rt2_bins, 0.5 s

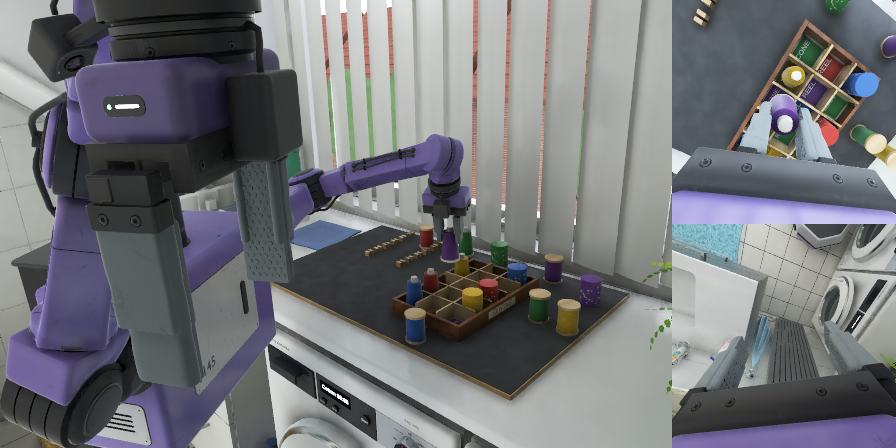R 402 -409 494, 0 0 -100, 0 100 0, 94. L 395 550 165, 4 26 -96, 99 -15 1, 32. Base. Camera 546 -631 622, -32 89 -33, 95 31 -7

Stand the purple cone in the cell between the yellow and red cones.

0 128 128 128 128 128 128 0 126 128 125 128 128 128 255 128 128 128
